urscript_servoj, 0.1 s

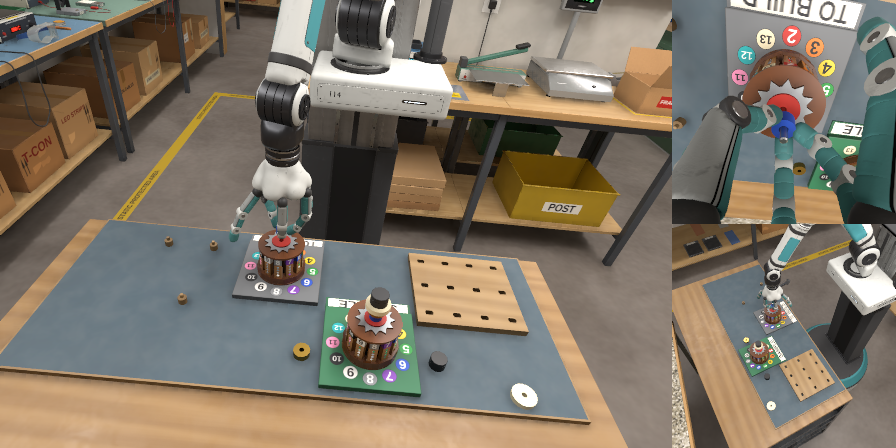R joints 17 30 124 0 26 -62, 466 -122 136, 0 0 -100, 70 72 0, 15, tips 0 -16 146, 90 -29 144, 9 12 146, -9 12 147, -89 -29 145. Torso joints 819. Base. Camera 1102 -19 639, -80 0 -60, -6 99 8
servoj([0.2934, 0.5211, 2.1618, -0.0021, 0.4595, -1.0894])
rq_move(230)
set_thumb([0.000, -0.016, 0.146])
set_index([0.090, -0.029, 0.144])
set_middle([0.009, 0.012, 0.146])
set_ring([-0.009, 0.012, 0.147])
set_little([-0.089, -0.029, 0.145])
set_torso([0.819])
set_base([0.000, 0.000, 0.0000])

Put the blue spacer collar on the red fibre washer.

servoj([0.2927, 0.5357, 2.1599, -0.0023, 0.4464, -1.0884])
rq_move(254)
set_thumb([0.000, -0.004, 0.139])
set_middle([0.003, 0.003, 0.140])
set_ring([-0.001, 0.003, 0.140])
